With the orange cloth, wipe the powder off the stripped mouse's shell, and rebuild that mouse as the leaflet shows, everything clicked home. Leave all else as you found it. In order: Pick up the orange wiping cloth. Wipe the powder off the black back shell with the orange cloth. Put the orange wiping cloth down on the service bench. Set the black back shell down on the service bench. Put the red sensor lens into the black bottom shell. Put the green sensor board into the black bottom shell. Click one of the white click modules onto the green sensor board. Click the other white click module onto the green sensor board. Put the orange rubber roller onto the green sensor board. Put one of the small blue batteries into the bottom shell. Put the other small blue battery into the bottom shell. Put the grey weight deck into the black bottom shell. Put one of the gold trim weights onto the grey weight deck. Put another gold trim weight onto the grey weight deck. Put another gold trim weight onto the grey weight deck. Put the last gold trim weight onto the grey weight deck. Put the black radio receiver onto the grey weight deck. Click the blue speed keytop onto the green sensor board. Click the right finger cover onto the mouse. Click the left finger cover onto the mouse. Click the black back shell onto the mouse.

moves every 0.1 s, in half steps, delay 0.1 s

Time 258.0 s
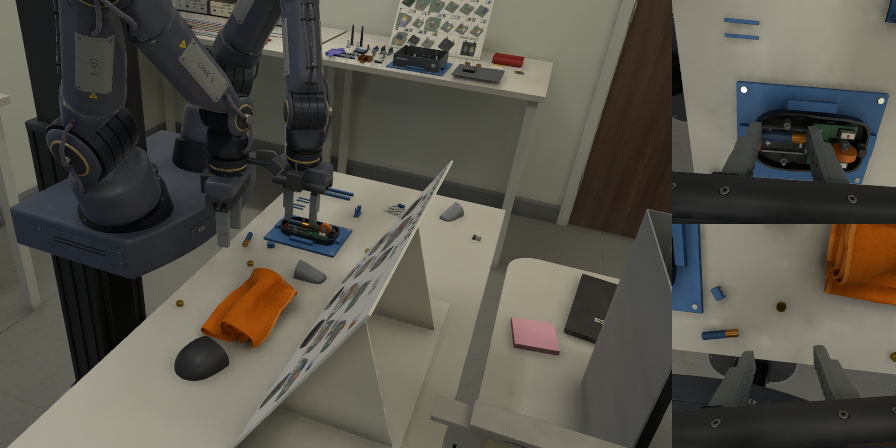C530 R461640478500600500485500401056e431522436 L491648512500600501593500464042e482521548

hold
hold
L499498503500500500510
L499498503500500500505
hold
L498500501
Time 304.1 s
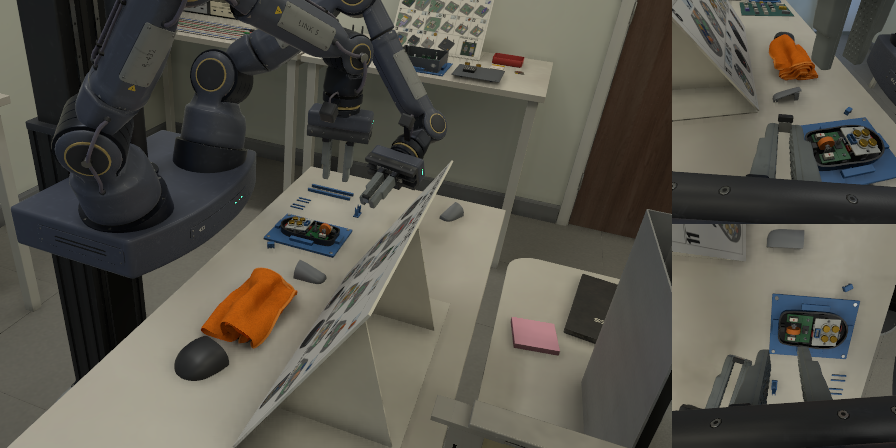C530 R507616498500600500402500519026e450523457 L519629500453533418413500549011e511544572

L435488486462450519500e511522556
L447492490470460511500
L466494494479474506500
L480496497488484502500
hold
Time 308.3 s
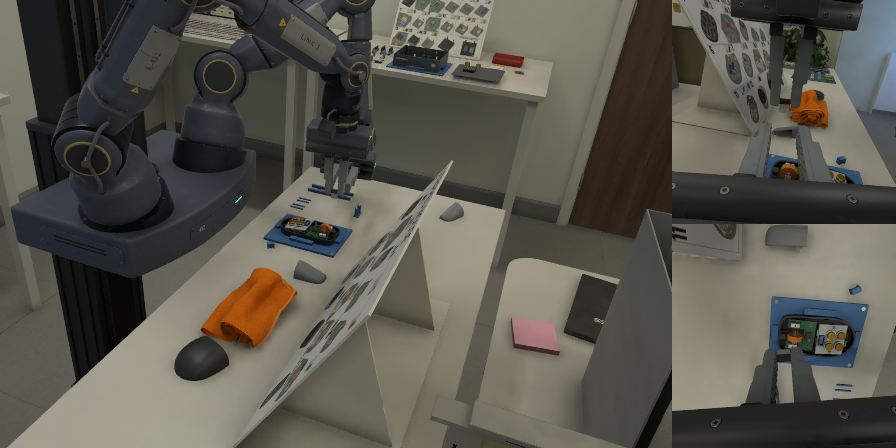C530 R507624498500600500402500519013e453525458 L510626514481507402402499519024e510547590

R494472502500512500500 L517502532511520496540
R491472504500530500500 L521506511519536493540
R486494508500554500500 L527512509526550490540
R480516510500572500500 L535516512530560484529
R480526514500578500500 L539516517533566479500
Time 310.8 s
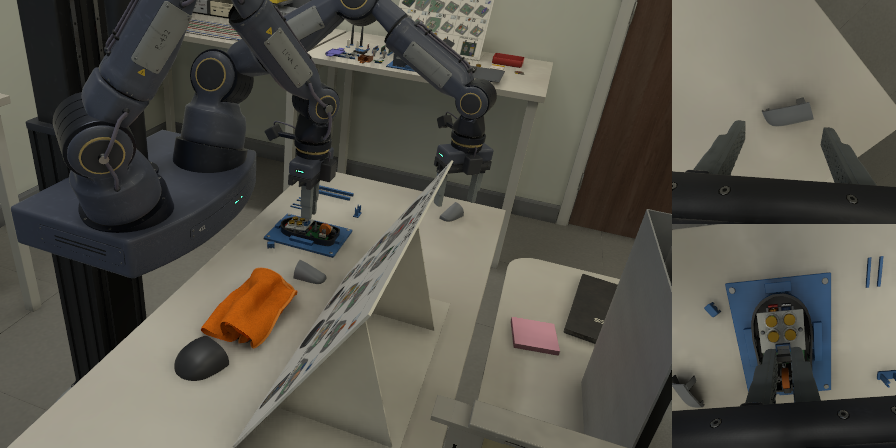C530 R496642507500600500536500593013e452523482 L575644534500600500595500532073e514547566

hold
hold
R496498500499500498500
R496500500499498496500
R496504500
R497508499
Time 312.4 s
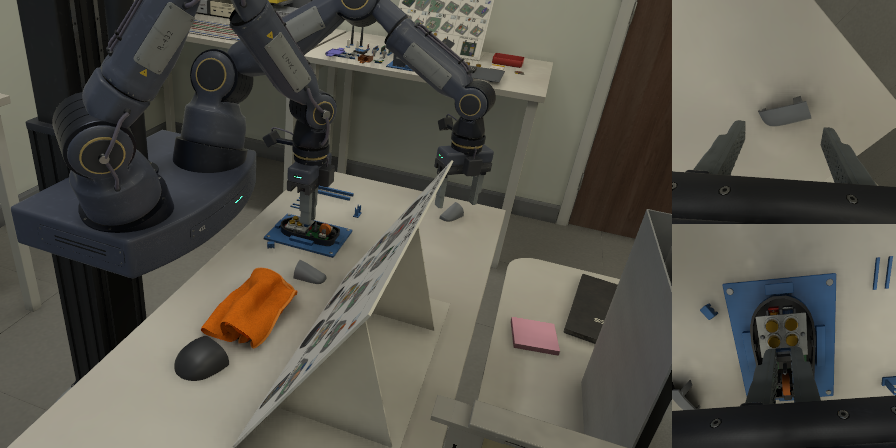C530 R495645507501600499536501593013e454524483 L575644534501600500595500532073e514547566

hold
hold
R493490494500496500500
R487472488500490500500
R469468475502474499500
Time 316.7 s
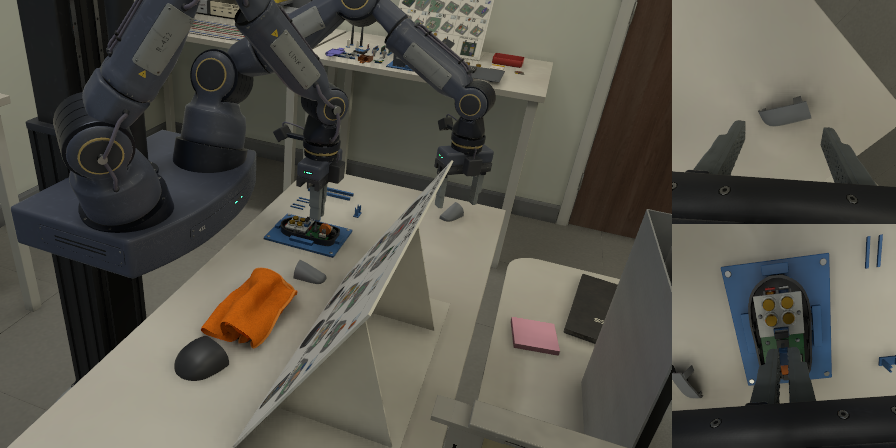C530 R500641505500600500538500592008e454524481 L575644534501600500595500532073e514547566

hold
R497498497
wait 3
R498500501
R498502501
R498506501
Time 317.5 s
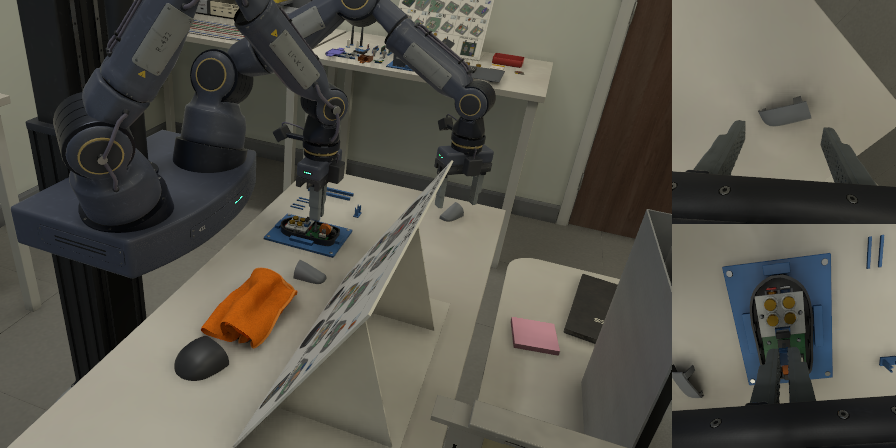C530 R500641505500600500538500593008e454524481 L575644534501600500595500532073e514547566

R497510499
R497510499
R497510499502500499500
R497512499
R497514499
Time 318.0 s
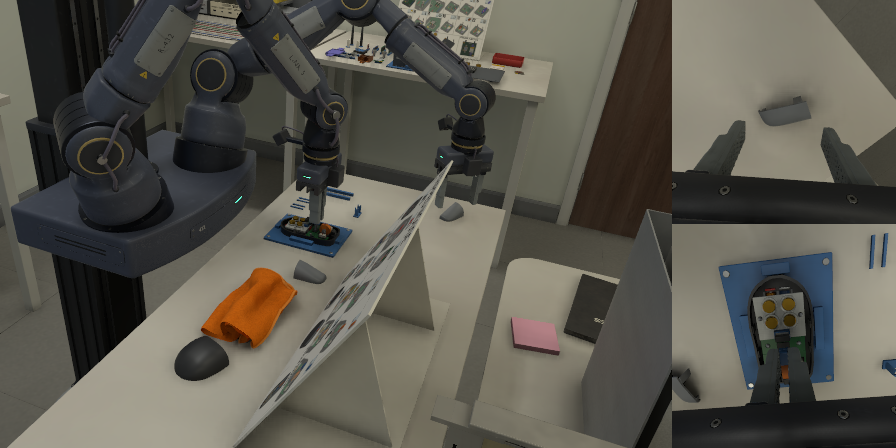C530 R500643505500600501538499593008e455524481 L575644534501600500595500532073e514547566

R497514499
R497514499
hold
R497512499
R497506499
R497500499
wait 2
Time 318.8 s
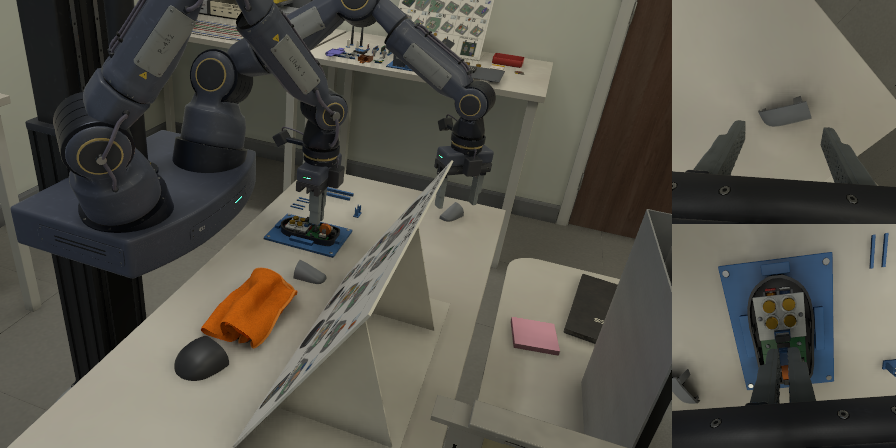C530 R500644505500600501538499593008e455525481 L575645534501600500595500532073e514547566

R496500500499500498510
R496500500500500500506
hold
R497500499500500500500
hold
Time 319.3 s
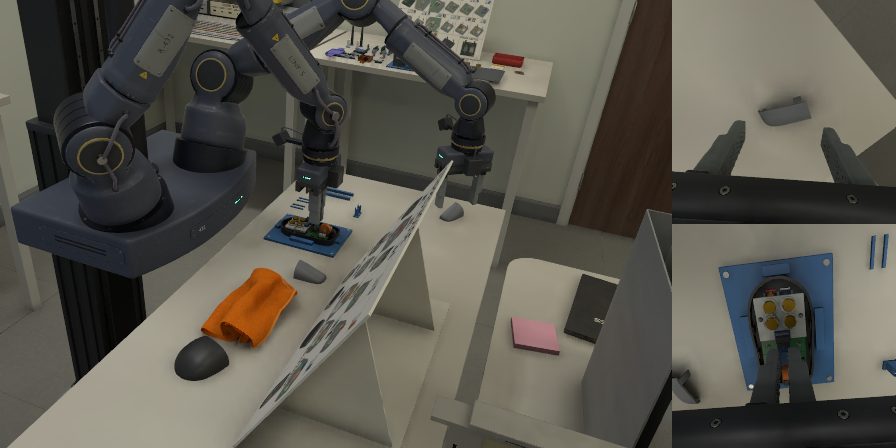C530 R499644505500600501538499593017e455524481 L575644534501600500595500532073e514547566

hold
R499496498
R500478494500496500500
R499462487500486500540
R497466475500464500540
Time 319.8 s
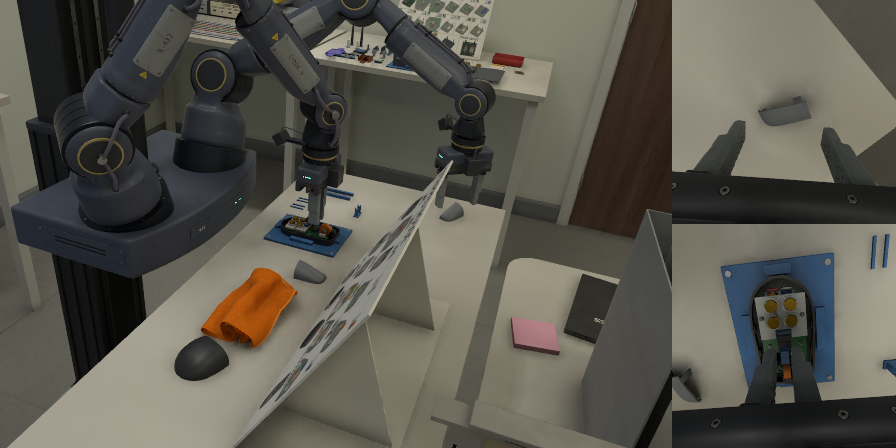C530 R500641504500600501536499593014e453523478 L575644534501600500595500532073e514547566

R495482465500442500540
R496494456500430500540
R497498454500428500540
R496500450500426500540
R497500452500426500529
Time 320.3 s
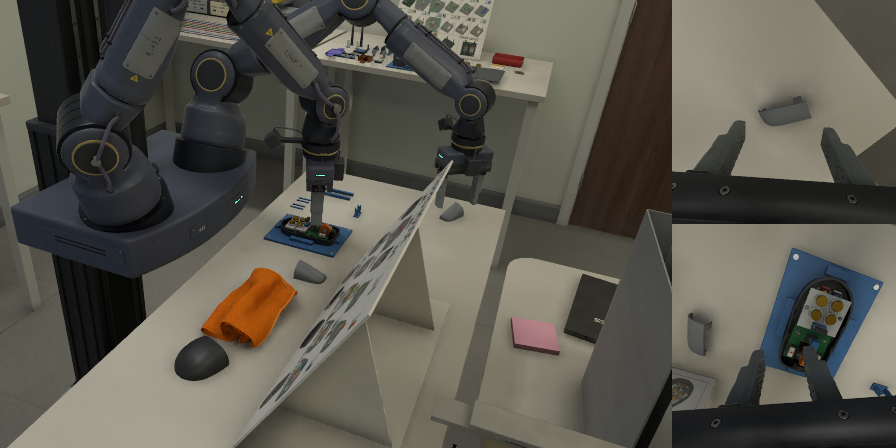C530 R499638494500600501482499598051e452523465 L575644534501600500595500532073e514547566

R497500452499426498500
R497498452499426498500
R497498452500426500500
R497500452500426500500
R497500452500426500500
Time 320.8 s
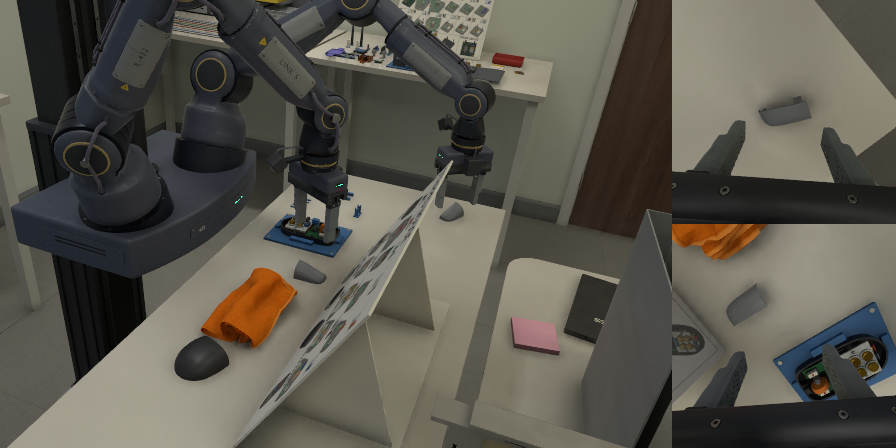C530 R499638482500600501424499566073e450524452 L575644534501600500595500532073e514547566

R497498452500426500500
R496500456500428500500
R498504460499432498500
R496510467499442498500
R497516475500460500500
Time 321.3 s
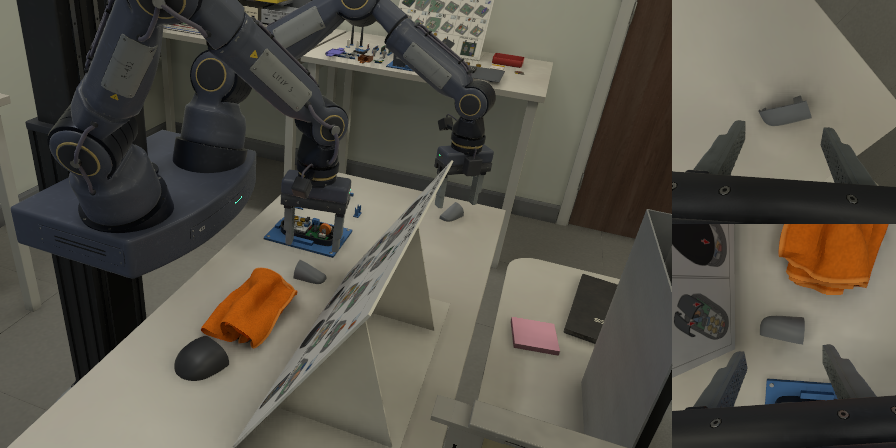C530 R498638470500600500400500507073e447527442 L575644534501600500595500532073e514547566

R499526485500478500500
R499532492
R497522497
hold
hold
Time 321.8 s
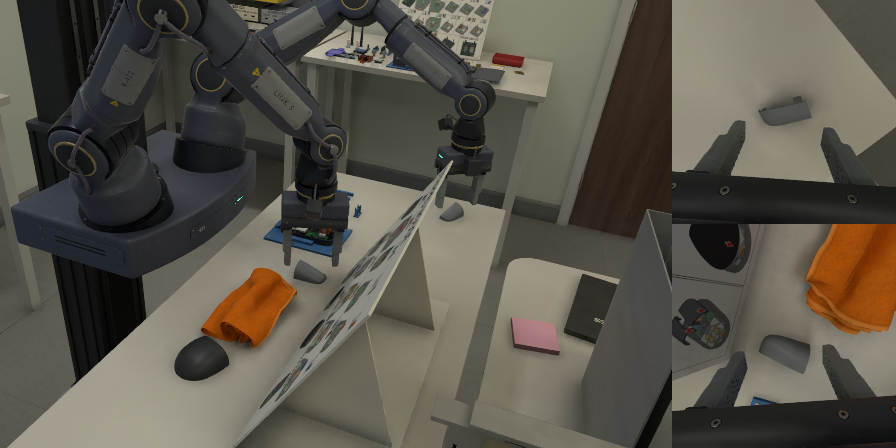C530 R498644467500600500400500493073e450530440 L575644534501600500595500532073e514547566

hold
hold
hold
R499500503
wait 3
R499518498
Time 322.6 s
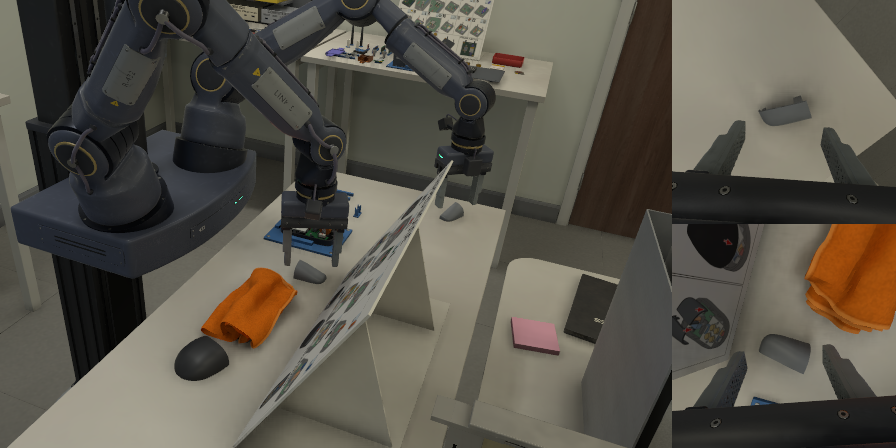C530 R498644468500600500400500493073e450530440 L575644534501600500595500532073e514547566

R499536498500498500500
R499540498
R498532501
R498518501
R498506501
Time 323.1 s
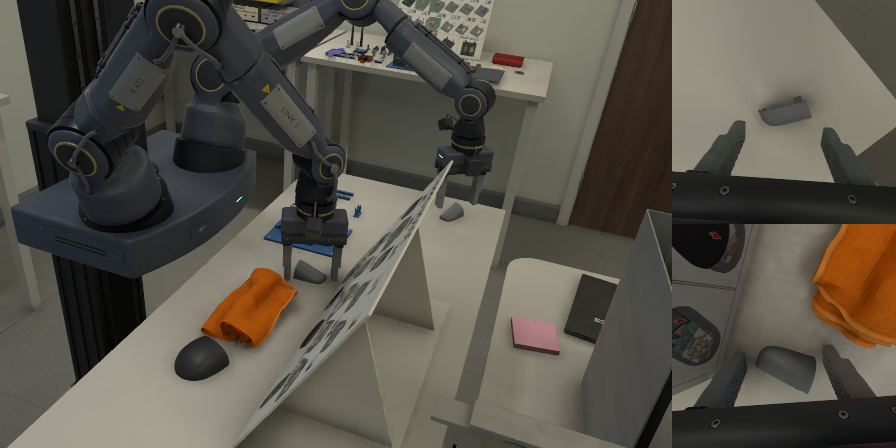C530 R499653467500600500400500492073e456534441 L575644534501600500595500532073e514547566

L498498501
hold
R498498501500500500483
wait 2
R497500499
hold
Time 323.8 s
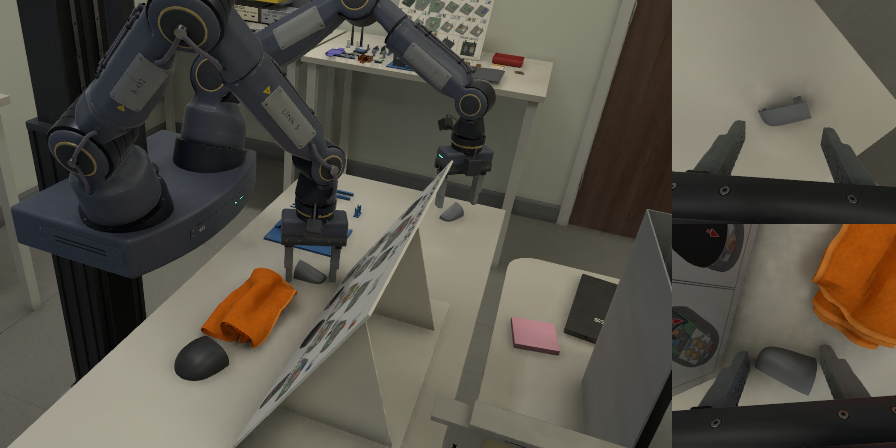C530 R499653467500600500400500492059e456534441 L575644534501600500595500532073e514547566

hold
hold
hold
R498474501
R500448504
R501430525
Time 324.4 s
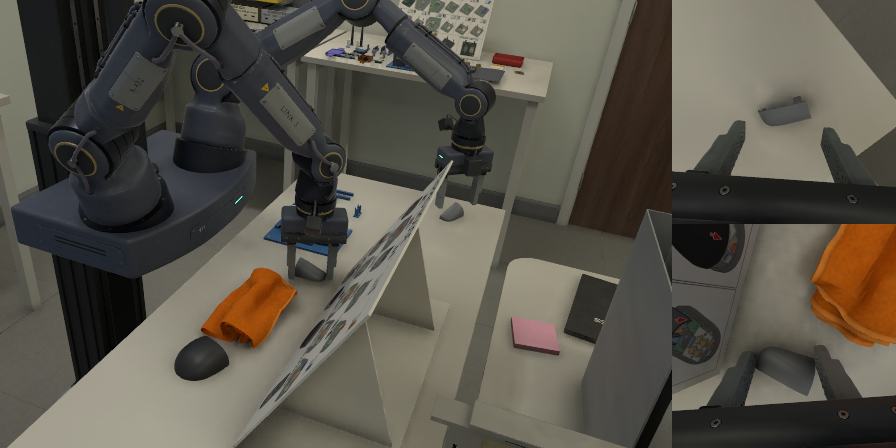C530 R499648468500600500400500492058e453531440 L575644534501600500595500532073e514547566

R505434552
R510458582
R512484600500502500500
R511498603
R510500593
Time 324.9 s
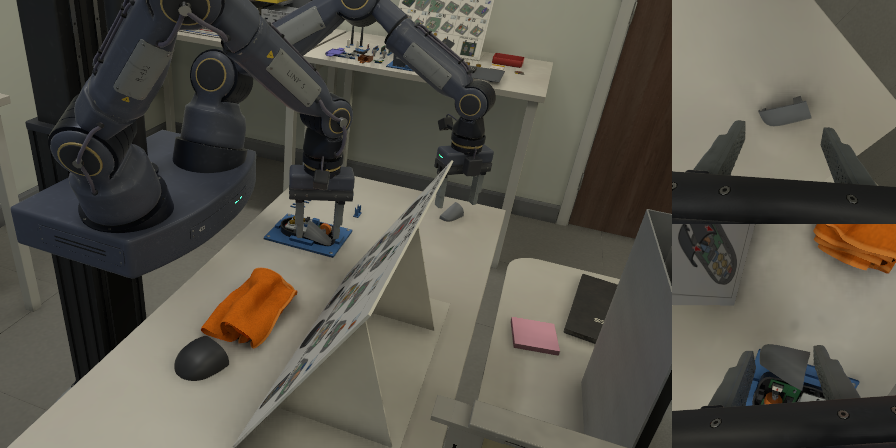C530 R501639488500600500400500493056e455529451 L575644534501600500595500532073e514547566

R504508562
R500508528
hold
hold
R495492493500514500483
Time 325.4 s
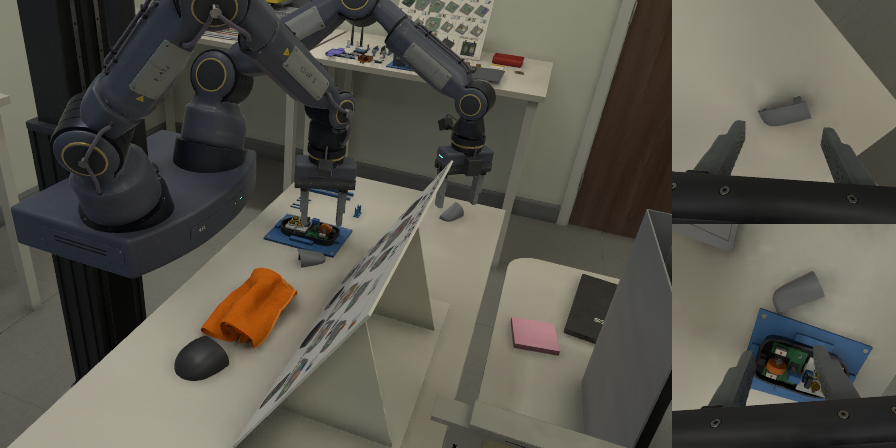C530 R502640496500600500400500493056e459530456 L575644534501600500595500532073e514547566

R491486488500528500500
R488488479500548500500
R486494473500560500500
R484498470500568500500
R482498468500570500500
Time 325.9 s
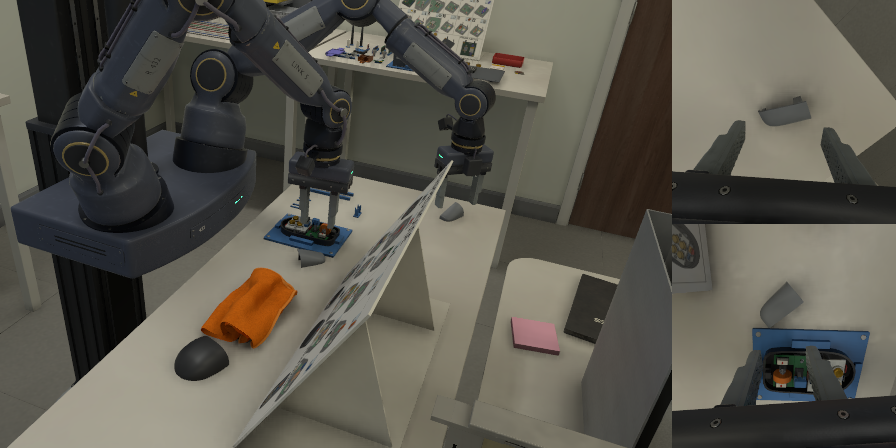C530 R499638491500600500407500536039e454526456 L575644534501600500595500532073e514547566

R483498468500570500500
R484500470500570500500
R485502472498568501500
R484504476498566501500
R488508479500552500500
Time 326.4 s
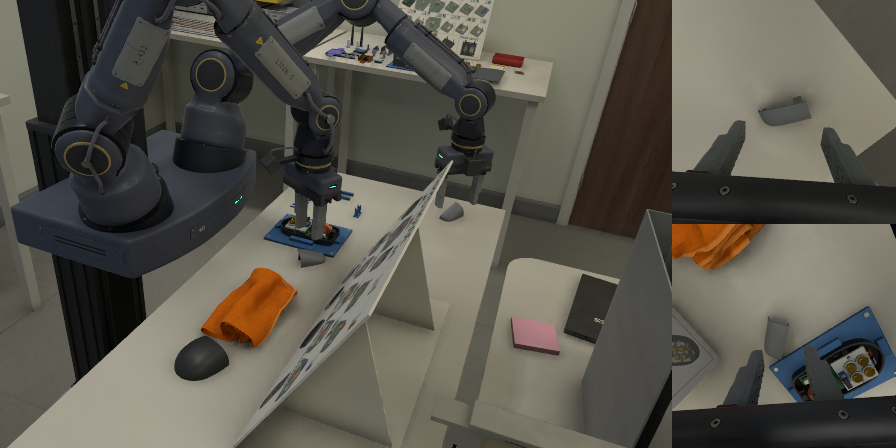C530 R496639483500600500446500584039e449522458 L575644534501600500595500532073e514547566

R492514484500536500500
R493526488500520500500
R493530494
R497520497
hold
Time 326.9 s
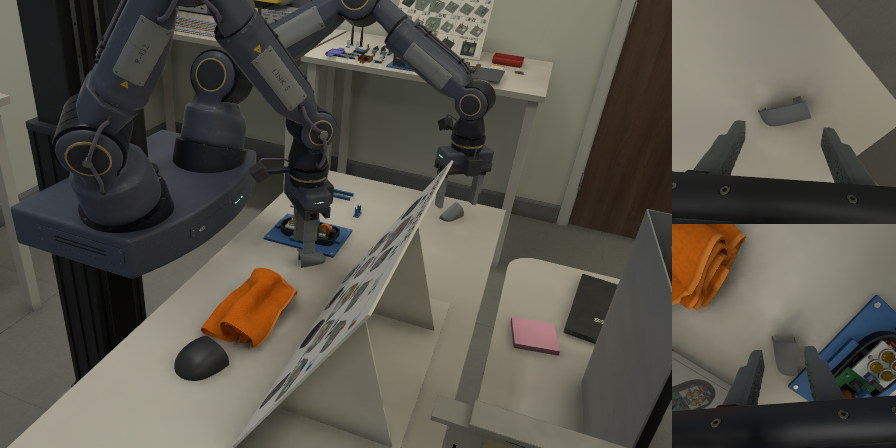C530 R495644481500600500461500592039e452524459 L575645534501600500595500532073e514547566

hold
hold
R498518501500502500500
R498536501
R497542499
R497534499499500498500
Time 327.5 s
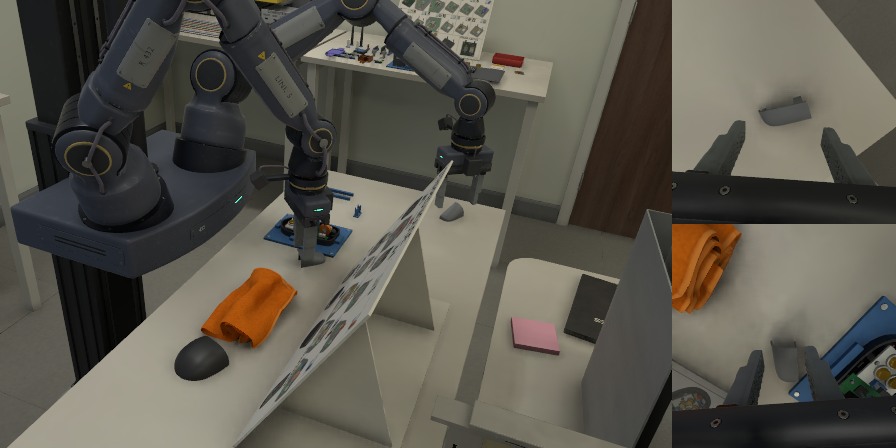C530 R495649481499600500462500592039e456526460 L575644534501600500595500532073e514547566

R497520499
hold
hold
R498498501500500500483
hold
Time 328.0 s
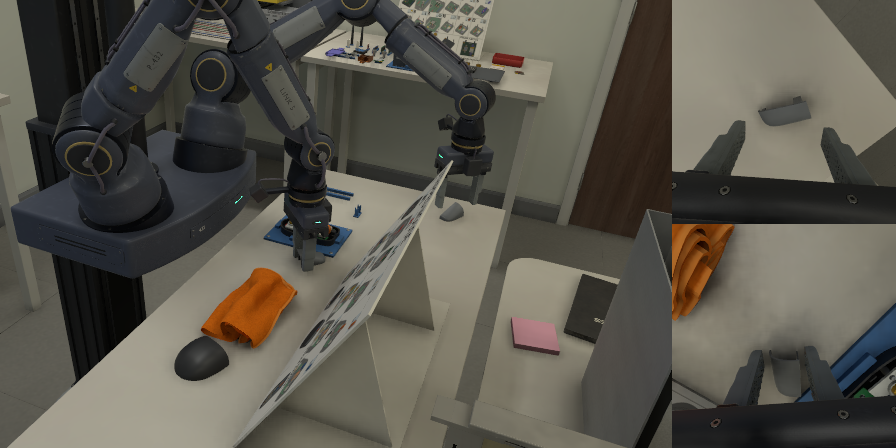C530 R495653481500600500462500592039e458528461 L575644534501600500595500532073e514547566

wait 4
R497498499500500500496
hold
hold
R498500501
hold
R498494501
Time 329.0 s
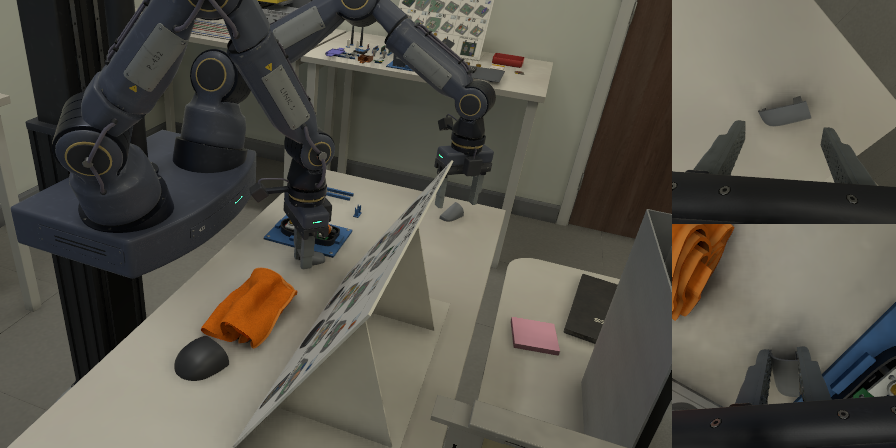C530 R495653481500600500461500592025e458528461 L575644534501600500595500532073e514547566

R497470499
R497442497
R492426490
R486430480
R481460473
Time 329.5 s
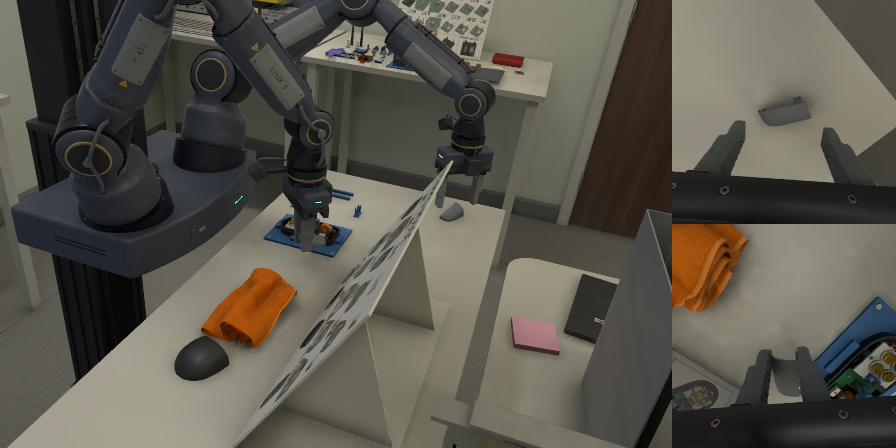C530 R493639479500600500461500592025e447521457 L575644534501600500595500532073e514547566

R481496473
R486518480
R493524492
R497526497
R497526499
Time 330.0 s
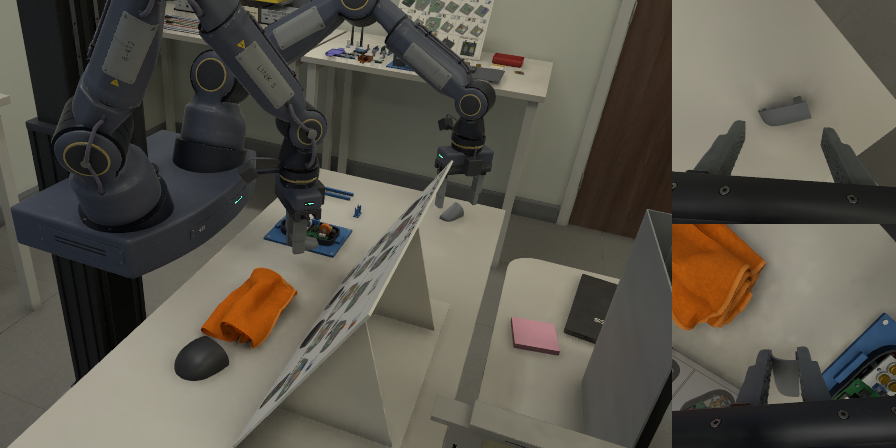C530 R491643475500600500461500592025e447522455 L575644534501600500595500532073e514547566

R497524499
R498524501
R498526501
R498526501
R498526501
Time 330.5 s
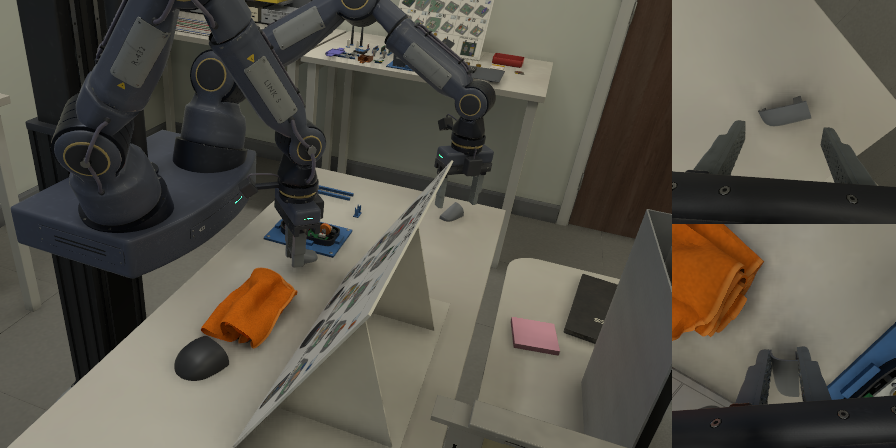C530 R491650475500600500461500592025e453525457 L575644534501600500595500532073e514547566

R500522500
R500514500
hold
hold
hold
R497498499500500500514
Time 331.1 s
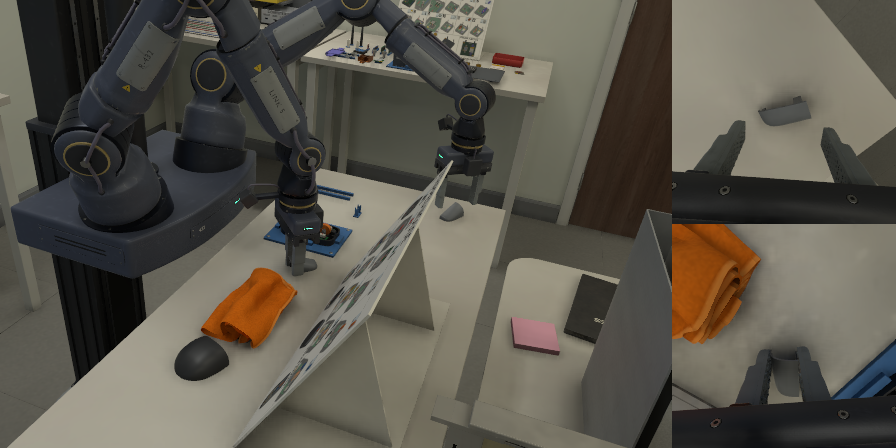C530 R491653475500600500461500592025e455526458 L575644534501600500595500532073e514547566

hold
hold
R498500501
hold
hold
R500484500500498500500
